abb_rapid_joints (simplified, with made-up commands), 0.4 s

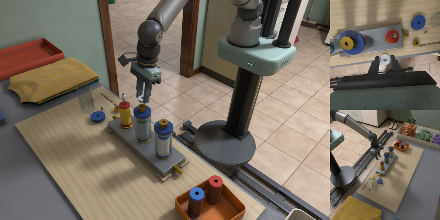R joints 1 50 9 71 -10 50 14, 721 38 157, 18 -1 -98, -8 -100 0, 31. Torso joints 579. Base. Camera 1173 619 688, -54 -56 -63, -73 69 1
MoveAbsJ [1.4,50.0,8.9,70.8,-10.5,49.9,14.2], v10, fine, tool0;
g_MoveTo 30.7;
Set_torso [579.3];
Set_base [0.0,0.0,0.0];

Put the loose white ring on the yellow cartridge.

MoveAbsJ [2.7,56.0,9.4,49.9,-9.6,64.7,9.7], v300, fine, tool0;
g_MoveTo 21.6;
Set_base [0.0,0.2,0.0];
